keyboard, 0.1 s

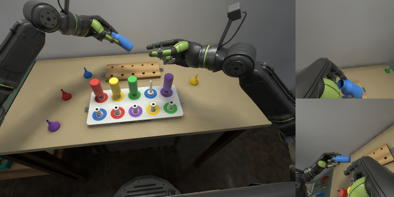R 13 244 359, -99 3 -12, -10 34 94, 37, tips 15 11 125, 15 83 126, 6 44 74, -10 40 66, -21 39 59. L -113 282 490, 78 62 0, 7 -8 -99, 18, tips 15 -23 124, 15 -67 126, 7 -45 63, -10 -43 56, -22 -42 51. Base. Camera 486, 0 80 60, 100 0 0

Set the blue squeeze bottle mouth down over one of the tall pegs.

R> a1 x1 L> d3 r4 s14 k1 q1 l4 x15
